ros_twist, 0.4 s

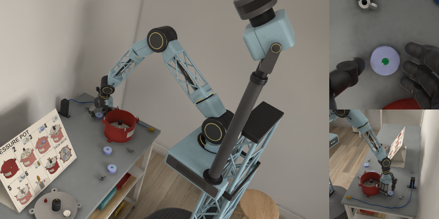R 795 24 36, 23 -13 -96, -38 -93 4, 56, tips 0 -40 176, 30 38 178, 0 38 178, -30 38 178. Camera -314 1270 1355, 39 -72 -58, -77 -60 23

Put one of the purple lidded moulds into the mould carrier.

twist: {linear: {x: 0.001, y: 0.000, z: -0.020}, angular: {x: 0.00, y: 0.00, z: 0.00}}
gripper: {position: 0.056}
thumb: {thumb_x: 0.000, thumb_y: 0.000, thumb_z: 0.000}
index: {index_x: 0.000, index_y: 0.000, index_z: 0.000}
middle: {middle_x: 0.000, middle_y: 0.000, middle_z: 0.000}
ring: {ring_x: 0.000, ring_y: 0.000, ring_z: 0.000}
